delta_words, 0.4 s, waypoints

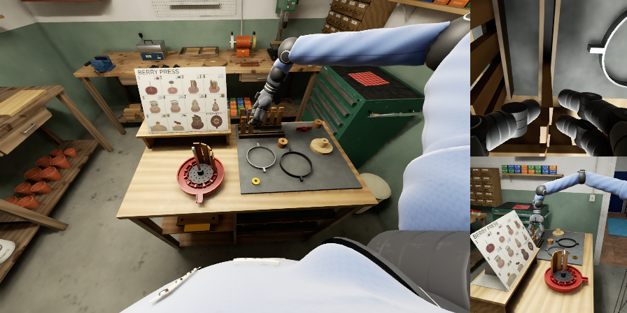R 95 538 710, -37 93 -5, 5 -4 -100, 18, tips 0 -21 177, 15 20 179, -15 20 178. Base. Head -10 50. Camera 1538, 0 77 64, 100 0 0

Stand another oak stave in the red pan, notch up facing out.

R away 2 close 18t500507500i500490500m500492500
